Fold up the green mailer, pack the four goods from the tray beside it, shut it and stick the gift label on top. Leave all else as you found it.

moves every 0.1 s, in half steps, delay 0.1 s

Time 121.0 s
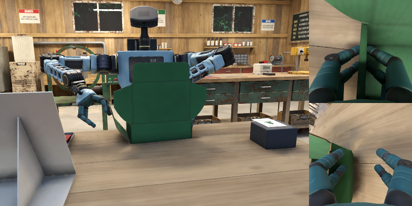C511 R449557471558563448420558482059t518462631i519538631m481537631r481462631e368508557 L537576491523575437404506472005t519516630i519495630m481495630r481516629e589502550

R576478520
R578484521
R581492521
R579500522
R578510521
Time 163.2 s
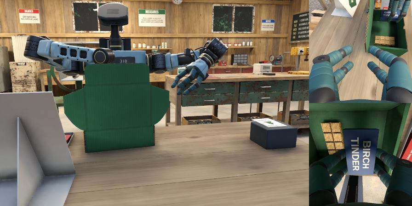C511 R454556475500600500403500477049t519468631i519533631m481533631r481468631e382492499 L525531465432564464462511592030t518523631i519477631m481477631r481523631e572501561

hold
R496538502
R496578502500498500500
R496610502e511544488
R496616502e516546488
R496594502
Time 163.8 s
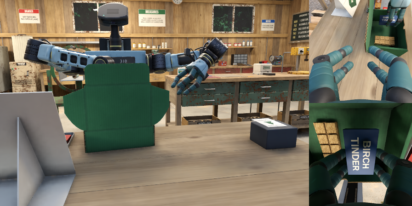C511 R454566475500600500403500476049t519468631i519533631m481533631r481468631e382496498 L525530466432564464462511592030t518523631i519477631m481477631r481523631e572501561

R497566503
R497536503
hold
hold
hold
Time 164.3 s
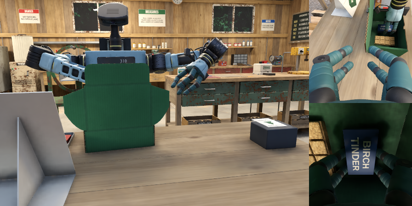C511 R454580475500600500403500476049t519468631i519533631m481533631r481468631e384502497 L525530465432564464462511592030t518523631i519477631m481477631r481523631e572501561

hold
R499494501t500505499i499492499m499492499r499507499
R499486501t500499500i500500501m500499500r500499500
R499462501t500498500i500502500m500502500r500498500
R497436503500498500500t500496500i500504500m500504500r500496500
R494418510499486499500t500492500i500508499m500508500r500492500
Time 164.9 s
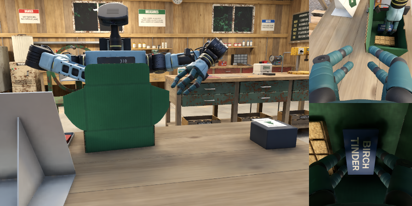C511 R454578475500600500403500476052t519466631i519535631m481534631r481466631e384501497 L525531465432564464462511592030t518523631i519477631m481477631r481523631e572501561

R487412515498470496500t500492500m500508500
R480420517498458496500t500495500i500504500m500505500r500495500
R469428510498452496500
R460440502500450497500
R454448494500450497500
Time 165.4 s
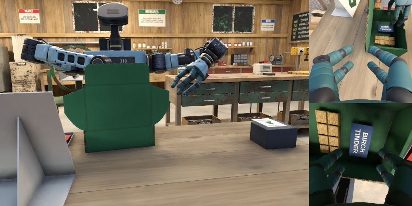C511 R451562477502600499409502458067t519458631i519542631m481542631r481459631e377494499 L525530466432564464462511592030t518523631i519477631m481477631r481523631e572501561

R445458486500450500500
R441466479499450501500
R435474474499452501500
R430482467499452501500
R426488463499452501500e458504517
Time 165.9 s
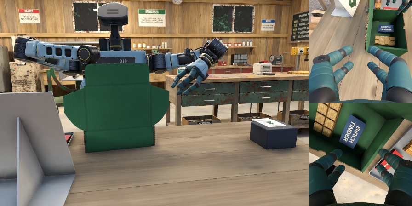C511 R441553474503600499430502429067t519458631i519542631m481542631r481459631e368493503 L525530465432564464462511592030t518523631i519477631m481477631r481523631e572501561

R422496458500450503500
R418502454499450504500
R415510448499450504500
R412518446499450504500
R410524442500450503500
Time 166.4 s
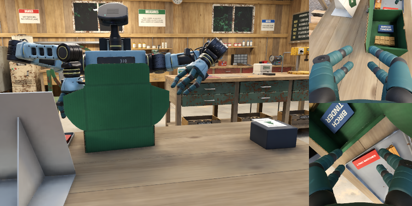C511 R425552465502600500459501409067t519458631i519542631m481542631r481459631e359495506 L525530465432564464462511592030t518523631i519477631m481477631r481523631e572501561

R409532440499450501500
R408540437499450501500
R408550435499450501500
R412556433499450501500
R420564434499450501500
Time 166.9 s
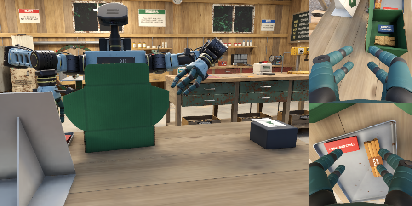C511 R407559453501600500493500400067t519458631i519542631m481542631r481459631e353501508 L525530465432564464462511592030t518523631i519477631m481477631r481523631e572501561

R431564442497454503500e512522489
R454548459497466503500
R476526479
hold
hold
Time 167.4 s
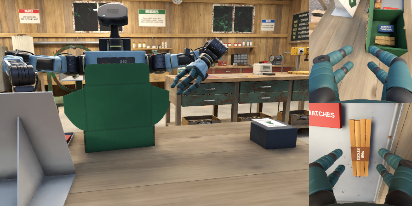C511 R394570442500600500521500402067t519458631i519542631m481542631r481459631e354505507 L525530465432564464462511592030t518523631i519477631m481477631r481523631e572501561

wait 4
R501498501
hold
hold
hold
R502516504t500506500i500495500m500495500r500505500
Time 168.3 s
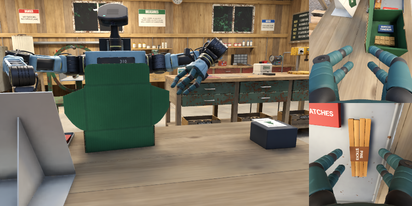C511 R394571442500600500522500402067t519458631i519542631m481542631r481459631e355505507 L525530465432564464462511592030t518523631i519477631m481477631r481523631e572501561

R502532504500502500500
R503546505i500495500m500495500r500505500
R503548505501504499500t500505500i500495500m500495500r500505500
R502536504t500505500i500495500m500495500r500505500
Rt500505500i500495500m500495500r500505500
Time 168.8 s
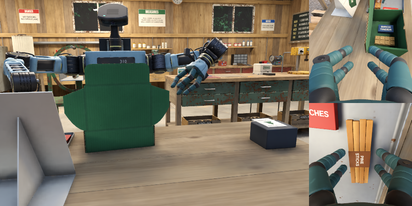C511 R395577442500600500521500402056t519465631i519537631m481537631r481464631e355507506 L525530465432564464462511592030t518523631i519477631m481477631r481523631e572501561

R500506503t500505500i500495500m500495500r500505500
Rt500505500i500495500m500495500r500505500
Rt500505500i500495500m500495500r500505500
Rt500504500i500495500m500495500r500505500
Rt500499500i500499500m500495500r500505500
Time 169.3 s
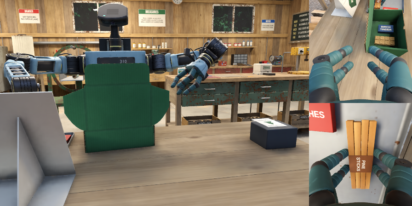C511 R395579442500600500520500402042t519472631i519530631m481530631r481471631e355509506 L525530465432564464462511592030t518523631i519477631m481477631r481523631e572501561

Rt500502499i500496499m500497499r500503499
Rt500506499i500490498m500491498r500509498
R499490501t500510497i500485496m500486496r500514496
R499472501t500510498i500484496m500485496r500515496
R514448515497504500500
R538426539496512499500
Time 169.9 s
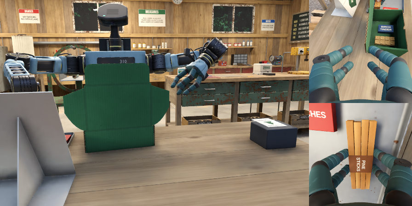C511 R395577442500600500520500402039t519473630i519529631m481528631r481473631e355508506 L525530465432564464462511592030t518523631i519477631m481477631r481523631e572501561

R563414559494514498500
R582410573497510495500
R595420577498504493500
R606432576501498493500e521466492
R615450573501494496500
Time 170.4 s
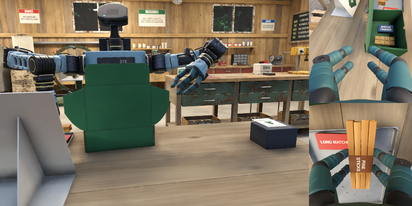C511 R409561454503600497513497401039t519473630i519529631m481528631r481473631e352502509 L525530466432564464462511592030t518523631i519477631m481477631r481523631e572501561

R623464569503490497500
R630478565504490498500
R635488559503490500500
R638496553503492503500
R642502548502492504500
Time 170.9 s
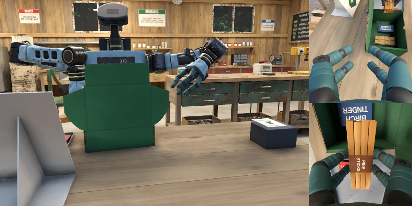C511 R435555466504600499519498402039t519473630i519529631m481528631r481473631e363497504 L525531465432564464462511592030t518523631i519477631m481477631r481523631e572501561

R643504544502494504500e624492471
R644506540502494504500e636494479
R618506533502496504500
R575504521
hold
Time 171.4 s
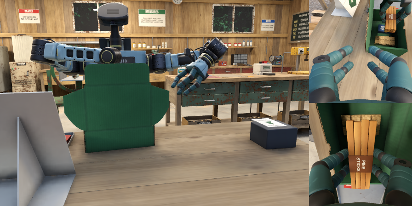C511 R463556474499600500523501403039t519474630i519529631m481528631r481473631e388496498 L525531465432564464462511592030t518523631i519477631m481477631r481523631e572501561

hold
hold
R499498501499500499500
R499504501
R499528501
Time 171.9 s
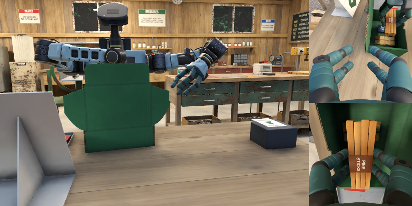C511 R465556474500600500523500403039t519474630i519529631m481528631r481473631e392496498 L525530465432564464462511592030t518523631i519477631m481477631r481523631e572501561

R497558500
R496582499
R496590499
R497576500499498499500
R499554501
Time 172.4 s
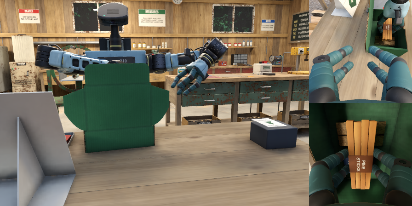C511 R465570474500600500523500403039t519474630i519529631m481528631r481473631e393501497 L525531465432564464462511592030t518523631i519477631m481477631r481523631e572501561

R499530501
hold
hold
hold
hold
hold
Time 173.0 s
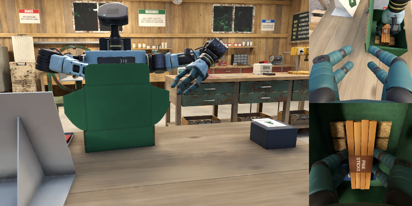C511 R465575474500600500524500403039t519474630i519529631m481528631r481473631e393504496 L525531465432564464462511592030t518523631i519477631m481477631r481523631e572501561

R497498503
R496498502
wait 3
R497496503500502500500t500507499i500489498m500489498r500511498
R499488504t500502499i500496499m500496499r500504499
R499462504t500499500i500501500m500501500r500499500
R496438504500504500500t500497500i500503500m500503500r500497500
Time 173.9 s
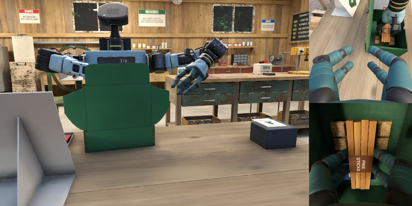C511 R465574474500600500523500403040t519473630i519529631m481529631r481472631e393504496 L525531465432564464462511592030t518523631i519477631m481477631r481523631e572501561

R482432502501516499500t500495500i500505500m500505500r500495500
R465442503501532499500t500491500i500508500m500508500r500491500
R451458501500542497500t500493500i500505500m500506500r500493500
R445468502500548497500r500496500
R443472500500550497500m500501500e448478510
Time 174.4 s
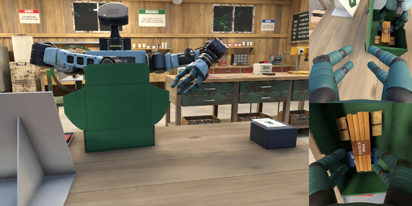C511 R460563474501600500507499400056t519464631i519536631m481536631r481464631e388499497 L525530465432564464462511592030t518523631i519477631m481477631r481523631e572501561

R443474500501550499500
R443478500501550499500
R442480499503550500500
R440482498503550500500
R439484496503550500500
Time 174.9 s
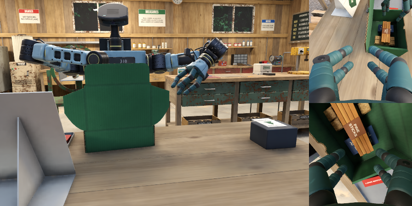C511 R449558474503600499471500404056t519463631i519536631m481536631r481464631e376495500 L525530465432564464462511592030t518523631i519477631m481477631r481523631e572501561

R439488496503550500500
R439490496503550500500
R439492496503550500500
R437494495504550501500
R436498494503550503500
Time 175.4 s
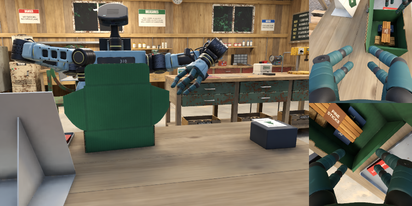C511 R437556473503600500440502420056t519463631i519536631m481536631r481464631e366494503 L525530465432564464462511592030t518523631i519477631m481477631r481523631e572501561

R436502494503550503500
R436508494503550503500e460500521
R436512494503550503500
R434520493502550504500
R436528491500550503500
